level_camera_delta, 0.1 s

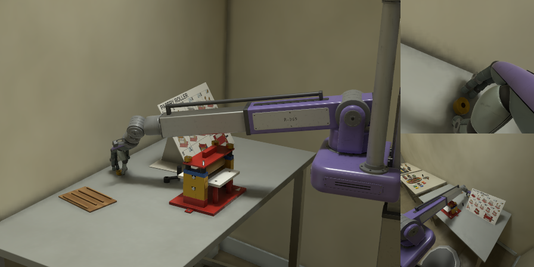R -301 916 2239, 0 100 0, -62 0 79, 40, tips 15 20 122, 24 75 123, 6 75 123, -8 31 78, -18 32 70. Base. Camera 1800, 0 32 95, 100 -1 0

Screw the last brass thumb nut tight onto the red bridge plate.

R501509500500500500499t500501500i500500500m500499500r500500499l500500500 B500500500
